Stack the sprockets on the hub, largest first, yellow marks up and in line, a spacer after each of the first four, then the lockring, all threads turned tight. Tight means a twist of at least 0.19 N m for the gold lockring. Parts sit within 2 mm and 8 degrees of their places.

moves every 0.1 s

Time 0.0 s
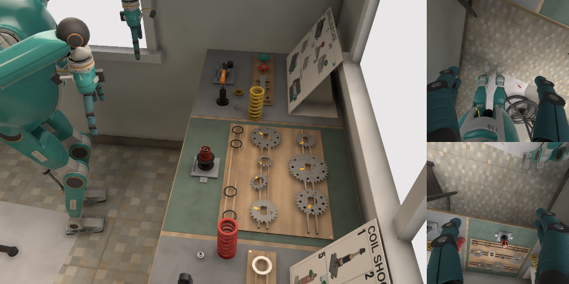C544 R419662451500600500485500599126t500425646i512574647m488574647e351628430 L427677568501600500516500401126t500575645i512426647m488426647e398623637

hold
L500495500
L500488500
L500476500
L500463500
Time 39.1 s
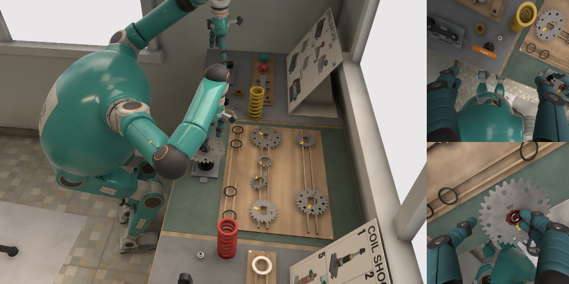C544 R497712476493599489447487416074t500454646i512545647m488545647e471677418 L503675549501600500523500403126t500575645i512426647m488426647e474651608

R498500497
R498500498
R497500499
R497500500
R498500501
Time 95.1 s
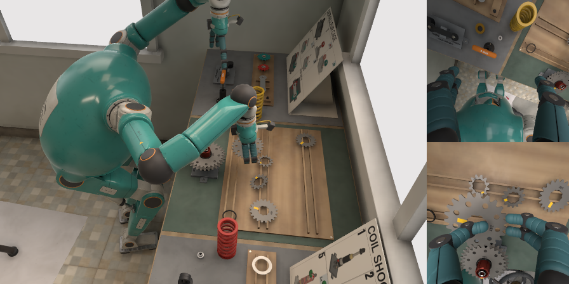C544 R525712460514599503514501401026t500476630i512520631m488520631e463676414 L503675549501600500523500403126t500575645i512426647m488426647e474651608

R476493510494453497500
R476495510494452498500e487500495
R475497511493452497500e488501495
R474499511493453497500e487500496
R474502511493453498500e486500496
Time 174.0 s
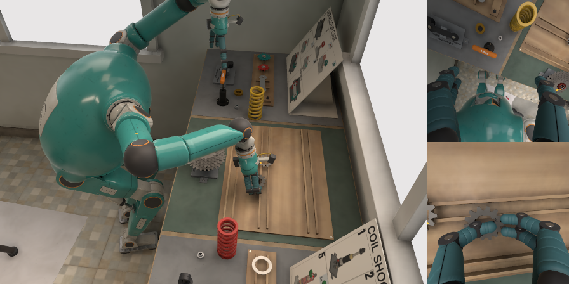C544 R533735445525596486485490402006t500489628i512512630m488512630e455669415 L503675549501600500523500403126t500575645i512426647m488426647e474651608

R492504501501501514500
R491505501501500514500
R491505501501500514500
R492505500501501513500t500504498i500495498m500496497
R494504500501501510500t500501499i500497499m500498499
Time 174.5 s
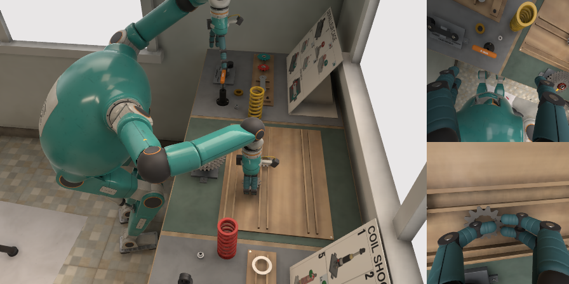C544 R529736445503599489486490401006t500489628i512513630m488511631e462675415 L503675549501600500523500403126t500575645i512426647m488426647e473651608

R495504501500500507500
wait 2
Rm500499499
hold
Rt500501500i500499500
Rt500499500i500499500m500499500
Rt500498500i500502500m500502500
Rt500497500i500503500m500503500
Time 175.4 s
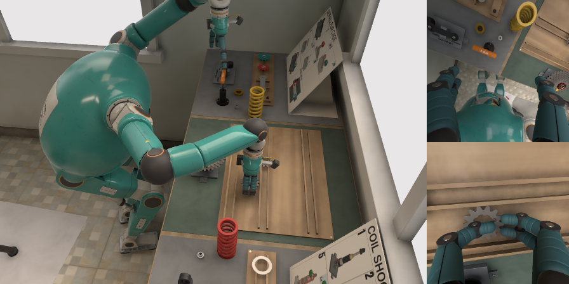C544 R528737445499599489487489401008t500488628i512513630m488512630e464677415 L503675549501600500523500403126t500575645i512426647m488426647e474651608

Rt500495500i500505500m500505500
R500502500i500503500
Rt500495501i500502500
hold
hold
Rt500497502
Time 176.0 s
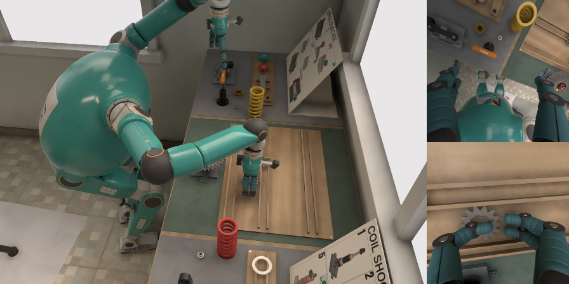C544 R528737445499599489487489401016t500483627i512517630m488516631e464677415 L503675549501600500523500403126t500575645i512426647m488426647e474651608

R500499500
R500494500
R500488500t500498501
R500485500t500500501m500501500
R500489500t500501500
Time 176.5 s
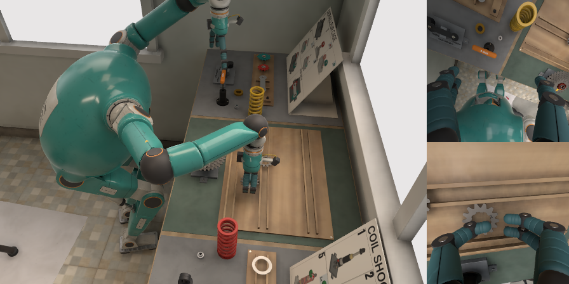C544 R528733445499599489487489401019t500481629i512517630m488516631e464677415 L503675549501600500523500403126t500575645i512426647m488426647e474651608

R500495501
hold
hold
hold
R501497502501500500500t500492500i500509500m500508500
R502495506503500500500t500484502i500517503m500517503
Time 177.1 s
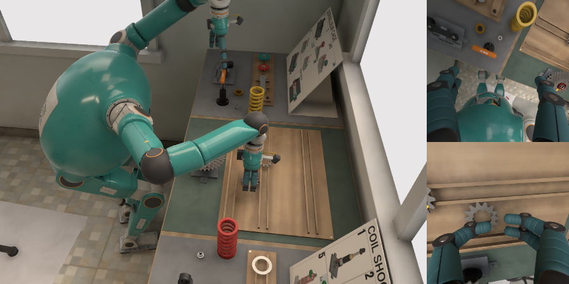C544 R528731446499599490487489401021t500480629i512519631m488519631e464677415 L503675549501600500523500403126t500575645i512426647m488426647e473651608

R503496511505500499500t500482508i500519508m500519508
R503498515507500499500t500486507m500514507
R502499513506500499500t500493505
R502500508504500499500
R501500504
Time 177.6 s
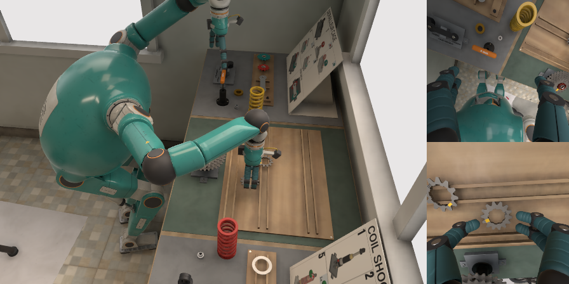C544 R529730452500600499487499401059t500461637i512537638m488538638e465678415 L503675549501600500523500403126t500575645i512426647m488426647e474651608

hold
R500500501
hold
hold
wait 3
R501500500
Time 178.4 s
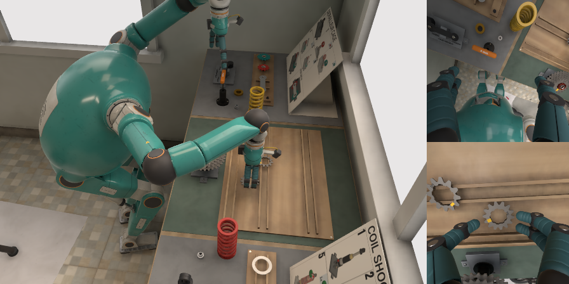C544 R529730453500600499487499401059t500461638i512537638m488538638e465678415 L503675549501600500523500403126t500575645i512426647m488426647e474651608

hold
R500500500
hold
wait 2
R500505499
R499509499501501501500
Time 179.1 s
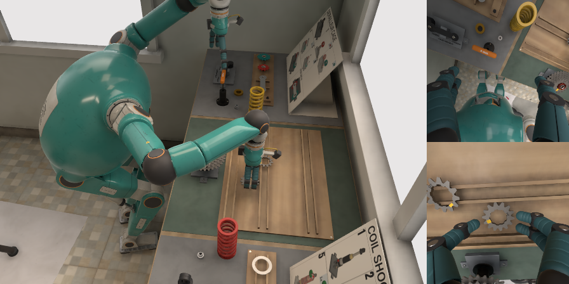C544 R529731452500600499487500401059t500461638i512537638m488538638e465678415 L503675549501600500523500403126t500575645i512426647m488426647e474651608

R499511499
R499511499500500500500
R500509500
R500507500
R500505500
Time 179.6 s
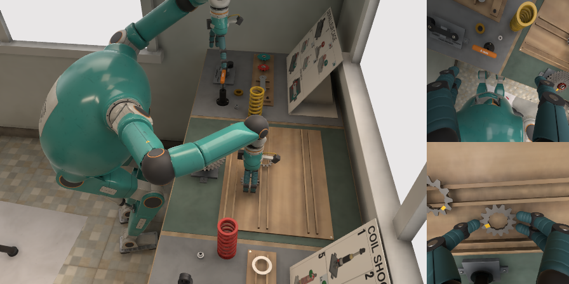C544 R529735452500600500487500401059t500462637i512538638m488538638e465678415 L503675549501600500523500403126t500575645i512426647m488426647e474651608

R500506500
Rt500499501
Ri500501501
R500506499t500498501
Rm500500501
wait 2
Rt500504496i500496493m500495493
Rt500505493
Ri500495493
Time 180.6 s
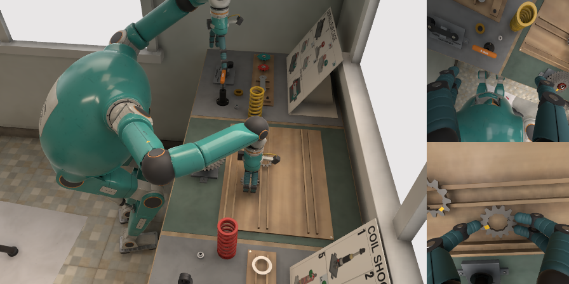C544 R529736452500600500487500401052t500465632i512533632m488533632e464678415 L503675549501600500523500403126t500575645i512426647m488426647e474651608

Rt500502498i500495497m500496497
Rt500498505i500499500m500499500
Rt500501505i500498500m500498500
Rt500503503
Rt500505499i500497499m500497499
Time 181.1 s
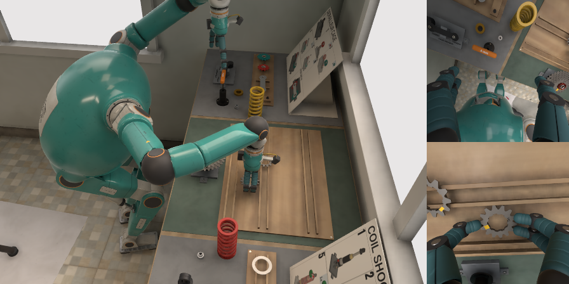C544 R529736452500600500487500401051t500464634i512532631m488532631e464678415 L503675549501600500523500403126t500575645i512426647m488426647e473651608

Rt500505498i500496499m500496499
hold
R500499500
R500493500
R498485501500498500500
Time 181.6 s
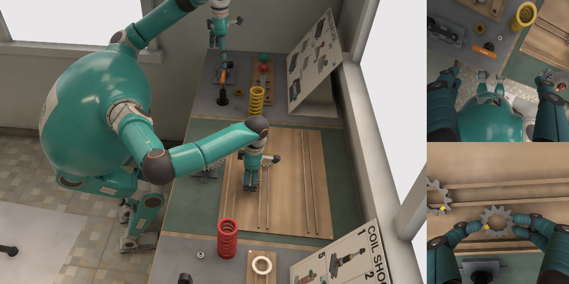C544 R529734452500600500487500401048t500466633i512531631m488531631e465678415 L503675549501600500523500403126t500575645i512426647m488426647e474651608

R495476503500493500500
R487470506500484500500t500504498i500496499m500496499
R476467511500473500500
R467468515500464500500e483489497
R462472517500460500500e481489497
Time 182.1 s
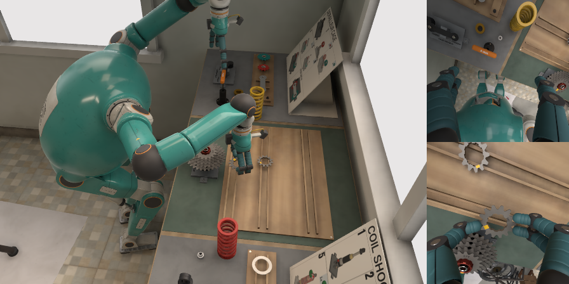C544 R517718458501600500532500405048t500465633i512531631m488531631e459673414 L503675549501600500523500403126t500575645i512426647m488426647e474651608

R459478519501459500500
R457487520500460501500
R460493519500464501500
R466497515501471501500
R475500511501480501500
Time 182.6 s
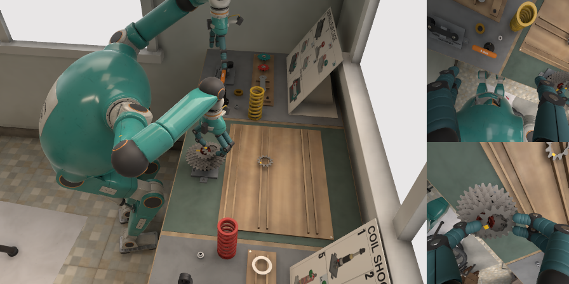C544 R498713466501600500581499441048t500465633i512531631m488531631e447668413 L503675549501600500523500403126t500575645i512426647m488426647e474651608

R485501507500488501500
R492500504500493501500
R496500502501496501500
R498500501
hold
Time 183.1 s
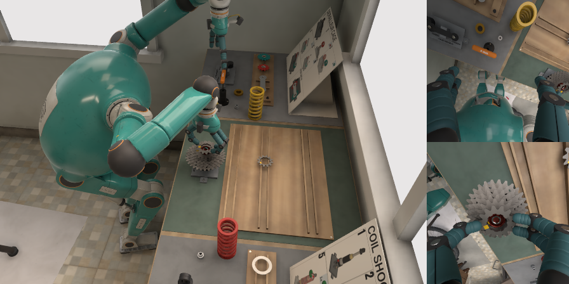C544 R493713469500600500588500452048t500465633i512531631m488531631e445668413 L503675549501600500523500403126t500575645i512426647m488426647e474651608

hold
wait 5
R499500501498499498500
R498501502497499495500
R498501502497500494500
R499500501497500495500
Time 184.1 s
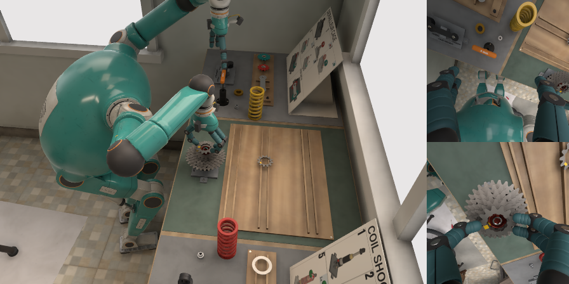C544 R493713469505600497588494453048t500465633i512531631m488531631e444667413 L503675549501600500523500403126t500575645i512426647m488426647e474651608

R500501500
R500503500
R499503499
hold
R500500499
